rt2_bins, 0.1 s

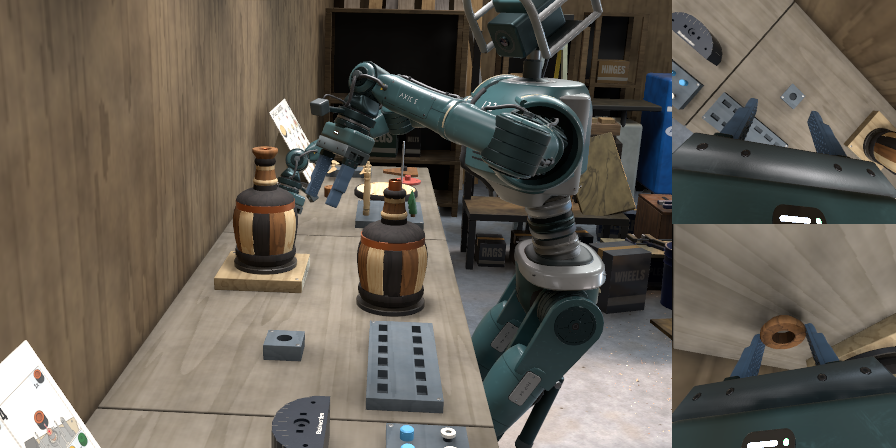R 627 -289 35, 27 32 -91, -77 64 -1, 57. L 433 379 314, 36 21 -91, 51 -86 0, 71. Base. Camera 314 1689 634, 7 -96 -27, -100 -8 2

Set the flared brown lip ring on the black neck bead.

0 121 137 143 128 128 129 145 128 128 128 128 128 128 90 128 128 128
